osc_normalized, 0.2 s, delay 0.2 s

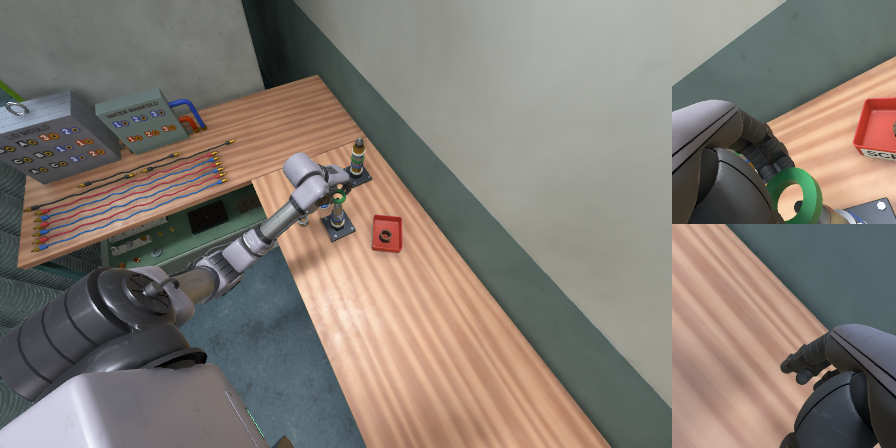R 291 -413 102, 0 0 -100, 100 0 0, 96, tips 15 -12 123, 26 105 124, 5 106 125, -16 106 122, -40 102 103. L 513 378 217, 3 0 -100, -100 0 -3, 44, tips 15 -17 125, 23 -76 125, 5 -75 125, -12 -42 56, -28 -39 51. Base. Head 48 62. Camera 203 47 879, 31 34 -89, 74 -67 0

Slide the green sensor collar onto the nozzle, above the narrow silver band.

[0.000, 0.000, 0.000, 0.000, 0.000, 0.000, -1.00, 0.000, 0.000, 0.000, 0.000, 0.000, 0.000, 0.000, 0.000, 0.000, 0.000, 0.000, 0.000, 0.000, 0.000, 0.000, -0.003, -0.004, -0.115, 0.000, 0.000, 0.000, 0.39, 0.000, 0.000, 0.000, 0.000, 0.000, 0.000, 0.000, 0.000, 0.000, 0.000, 0.000, 0.000, 0.000, 0.000, 0.000, 0.000, 0.000, 0.000, 0.000, 0.000]
